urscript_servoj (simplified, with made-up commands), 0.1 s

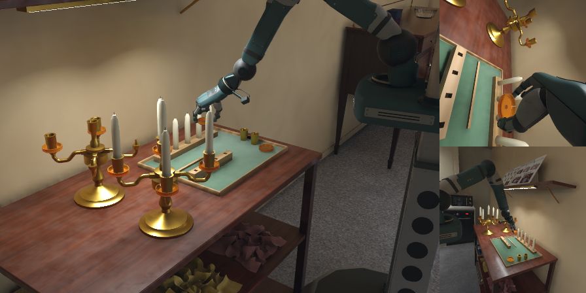R joints -7 47 107 -18 -35, 655 70 923, 25 -32 -91, 82 57 2, 33, tips 15 14 124, 16 80 125, 6 45 63. Torso joints 735. Base. Camera 36 1520 1503, 33 -86 -40, -93 -37 2
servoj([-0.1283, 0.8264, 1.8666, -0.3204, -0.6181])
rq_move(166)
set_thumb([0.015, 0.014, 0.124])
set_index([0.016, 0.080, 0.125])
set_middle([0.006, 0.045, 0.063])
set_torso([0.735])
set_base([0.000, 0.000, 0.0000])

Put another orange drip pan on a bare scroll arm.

servoj([-0.2249, 0.7854, 1.8230, -0.2411, -0.6020])
rq_move(206)
set_thumb([0.016, 0.028, 0.122])
set_index([0.017, 0.066, 0.123])
set_base([0.000, 0.000, 0.0004])
